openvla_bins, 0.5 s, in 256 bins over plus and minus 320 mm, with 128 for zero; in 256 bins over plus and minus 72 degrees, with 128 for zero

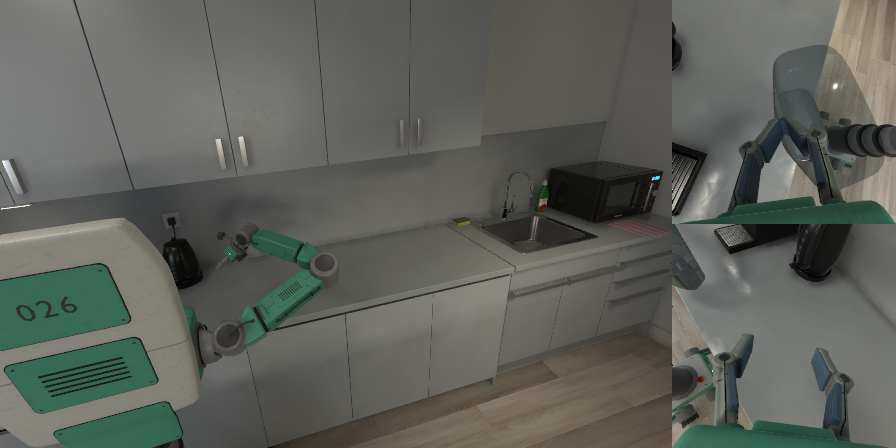R -460 163 1350, -57 57 60, 48 -36 80, 69. L -813 278 1237, 61 58 54, 65 2 -76, 4. Base. Camera 876, -7 -93 -37

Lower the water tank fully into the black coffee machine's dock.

128 128 128 128 128 128 152 128 128 128 128 128 128 0 127 178 128
